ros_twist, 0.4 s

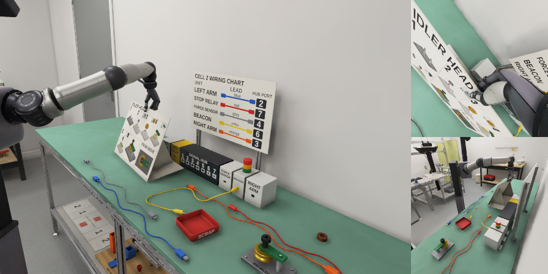R 508 -409 266, -38 34 -86, 64 -57 -51, 0, tips 13 34 104, 17 44 104, 5 43 106, -10 43 101. Base. Camera -777 -834 585, 94 9 -32, 11 -99 4

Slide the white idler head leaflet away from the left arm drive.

twist: {linear: {x: -0.054, y: 0.057, z: -0.001}, angular: {x: 0.00, y: 0.01, z: 0.02}}
gripper: {position: 0.000}
thumb: {thumb_x: 0.000, thumb_y: 0.000, thumb_z: 0.000}
index: {index_x: 0.000, index_y: 0.000, index_z: 0.000}
middle: {middle_x: 0.000, middle_y: 0.000, middle_z: 0.000}
ring: {ring_x: 0.000, ring_y: 0.000, ring_z: 0.000}
cmd_vel: {linear: {x: 0.000, y: 0.000}, angular: {z: 0.000}}
